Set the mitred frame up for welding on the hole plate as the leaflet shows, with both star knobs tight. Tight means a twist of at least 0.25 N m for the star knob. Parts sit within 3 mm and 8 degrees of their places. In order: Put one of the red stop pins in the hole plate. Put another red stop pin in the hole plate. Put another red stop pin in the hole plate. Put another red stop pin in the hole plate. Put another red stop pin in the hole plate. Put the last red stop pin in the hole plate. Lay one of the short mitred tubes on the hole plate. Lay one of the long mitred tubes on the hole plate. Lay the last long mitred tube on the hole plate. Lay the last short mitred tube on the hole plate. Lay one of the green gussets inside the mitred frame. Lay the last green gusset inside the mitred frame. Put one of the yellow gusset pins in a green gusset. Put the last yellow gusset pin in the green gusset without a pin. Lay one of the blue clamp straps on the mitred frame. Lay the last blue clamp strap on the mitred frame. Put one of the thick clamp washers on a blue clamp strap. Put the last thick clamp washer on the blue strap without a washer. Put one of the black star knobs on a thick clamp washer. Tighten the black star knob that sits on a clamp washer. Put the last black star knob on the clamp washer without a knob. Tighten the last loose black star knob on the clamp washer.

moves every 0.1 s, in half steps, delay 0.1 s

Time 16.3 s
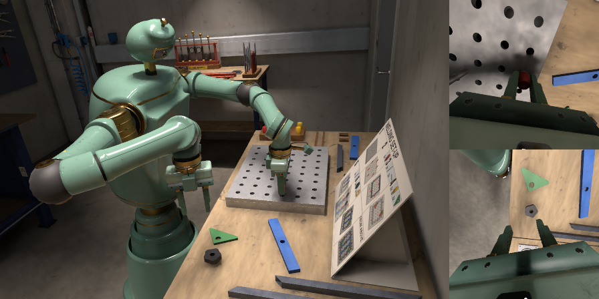C525 R469630438500600500600500508050e403583408 L533654492500600500473500404023e514591561

L498502500
L500504500
L500504500
L500504500500500498500
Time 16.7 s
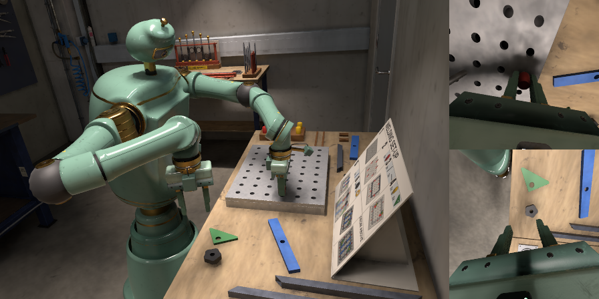C525 R469630438500600500600500508050e403583408 L533656492500600501473501404023e514591561

L500504500
L500506502500500500500
L498506502
L498506500
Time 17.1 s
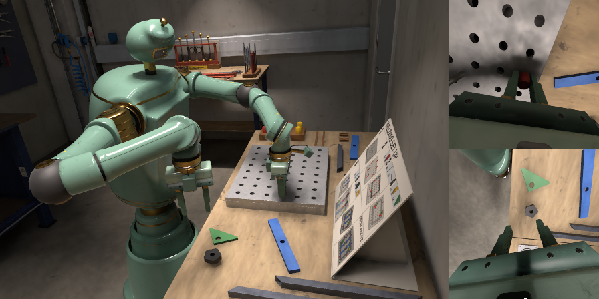C525 R469630438500600500600500508050e403583408 L533657492501600501473501404023e514592561

L500506500
L500508500
L500510500500500502500
hold
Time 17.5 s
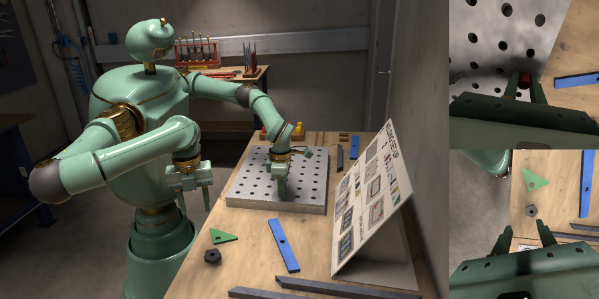C525 R469630438501600500600499508050e403583408 L533658492500600500473500404023e514593561

L498510502
L498508502500500502500
hold
L498506502
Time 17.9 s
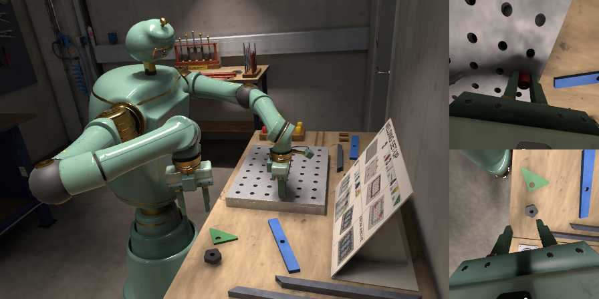C525 R469630438500600500600500508050e403583408 L533658492499600500473500404023e514593561

L498506500500500502500
L500498500500500500500
hold
hold
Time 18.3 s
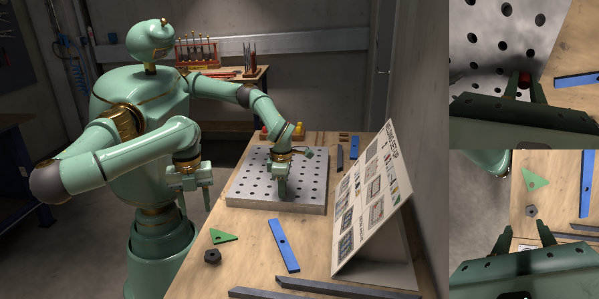C525 R469630438500600500600500508050e403583408 L533658492499600500473500404023e514593561

hold
hold
L500500500500500500514
L500500500500500500511
hold
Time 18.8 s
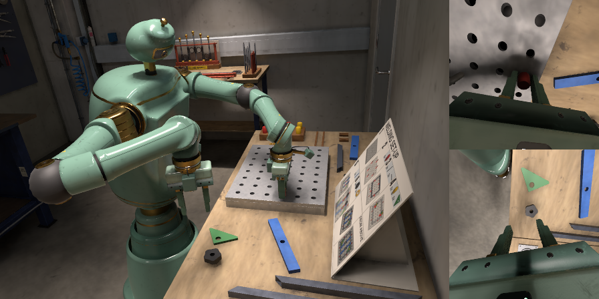C525 R469630438500600500600499508050e403583408 L533658492499600500473500404037e514593561

hold
L498488502
L498464502
L501442516
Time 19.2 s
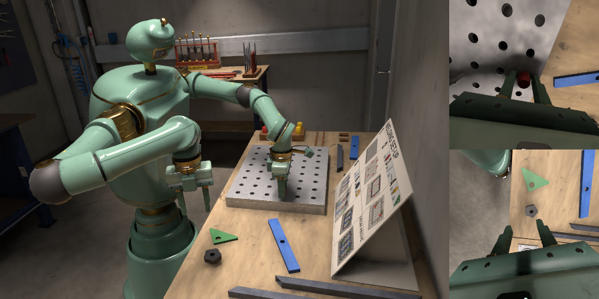C525 R469630438500600500600500508050e403583408 L533656492499600500473500404034e514593561

L504430548
L509436582
L512456610
L512476624500500502510
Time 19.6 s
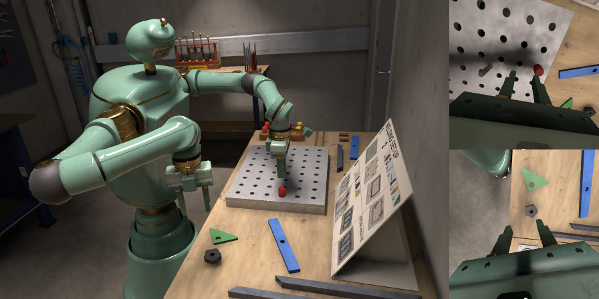C525 R469630438500600500600499508050e403583408 L534643504500600499473499404034e520584572

L513488630
L514494632502500502500
L513498630
L513500628
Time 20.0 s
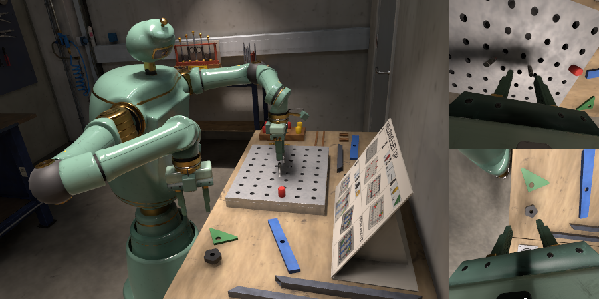C525 R469630438500600500600499508050e403583408 L538640535500600499473499404044e526581606

L513500630
L514500632
L513500630
L513500630
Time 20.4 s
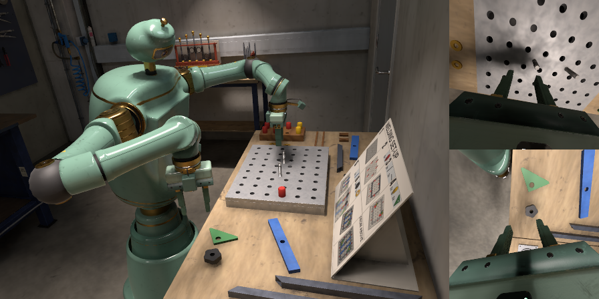C525 R469630438500600500600499508050e403583408 L540640559500600499473499404044e522581626

L513500630
L513500630
L513500628
L513500630
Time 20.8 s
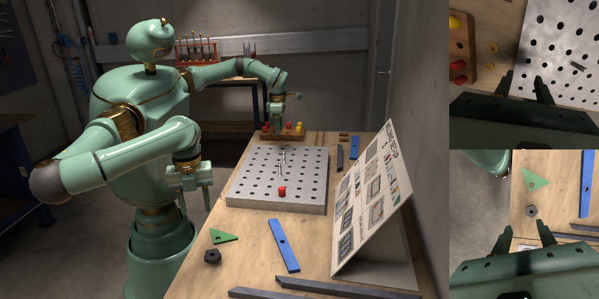C525 R469630438500600500600499508050e403583408 L544640586500600499473499404044e511582648

L513502630
L513506630
L513510626
L512518611
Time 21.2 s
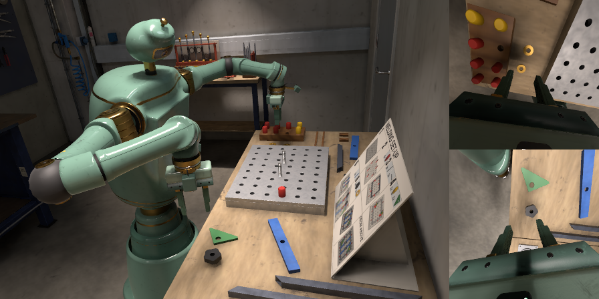C525 R469630438500600500600499508050e403583408 L547641617500600500473499404044e493585665

L509528582
L504532550
L502526522
L501516506
